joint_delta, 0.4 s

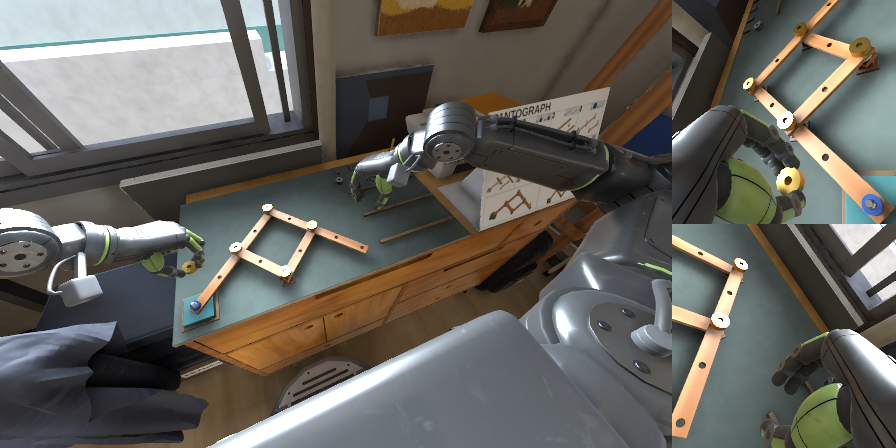R joints 81 75 -72 131 76 -65 30, 407 -232 135, 0 0 -100, 88 47 0, 32, tips 15 23 124, 23 70 126, 6 70 125, -10 40 66, -22 39 59. L joints 93 66 -96 122 92 -49 -5, 409 172 91, 1 0 -100, -51 86 -1, 18, tips 15 -28 124, 24 -61 126, 7 -63 125, -10 -43 56, -22 -42 51. Torso joints 359. Base. Head -21 51. Camera 92 -28 502, 59 -23 -78, -36 -93 0

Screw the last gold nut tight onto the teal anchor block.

R502499501499502497499501t500500500i500501499m500500500r500500499l500500500 L520589483622476493541485t502484496i498509497m500506497r500500500l501501500 T498 B500500500 E501500
